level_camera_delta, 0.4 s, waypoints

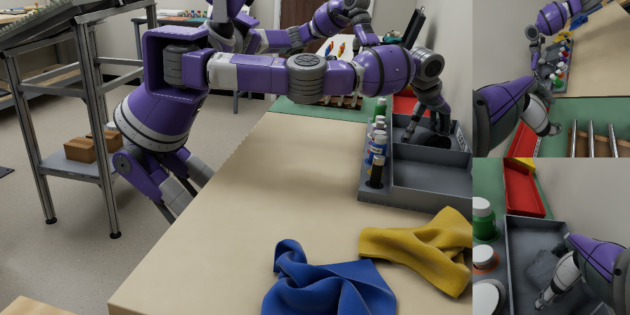R 507 415 967, -13 99 -7, 88 14 45, 96, tips 15 -10 124, 21 103 125, 4 104 125, -13 105 122. L 417 302 1284, 0 100 0, -26 0 96, 42, tips 15 -18 124, 24 -75 125, 6 -76 125, -10 -40 66. Base. Camera 455, 0 45 89, 100 0 0

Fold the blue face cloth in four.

R468371484514505474500t500500500i500500500m500500500r500500500 L500500500500500500501t500501500m500500500r500500500
